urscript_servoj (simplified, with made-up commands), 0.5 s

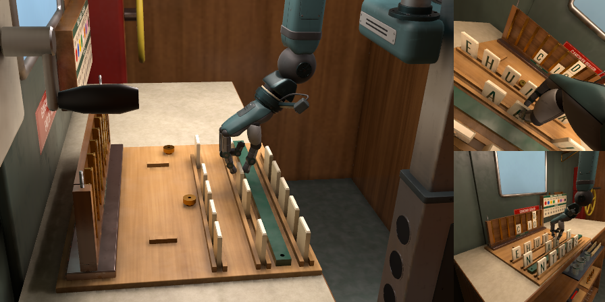R joints -97 60 117 -35 11, -24 478 77, -12 0 -99, 3 100 0, 3, tips 15 34 124, 16 59 126, 7 43 74. Torso joints 866. Base. Camera -1017 669 597, 89 -15 -43, -15 -99 3
servoj([-1.7004, 1.0518, 2.0447, -0.6062, 0.1979])
rq_move(248)
set_thumb([0.015, 0.034, 0.124])
set_index([0.016, 0.059, 0.126])
set_middle([0.007, 0.043, 0.074])
set_torso([0.866])
set_base([0.000, 0.000, 0.0000])

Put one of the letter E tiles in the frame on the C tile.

servoj([-1.7003, 1.0607, 2.0387, -0.6105, 0.1977])
rq_move(255)
set_thumb([0.016, 0.042, 0.123])
set_index([0.018, 0.048, 0.123])
set_middle([0.007, 0.043, 0.073])
set_base([0.000, 0.000, -0.0004])
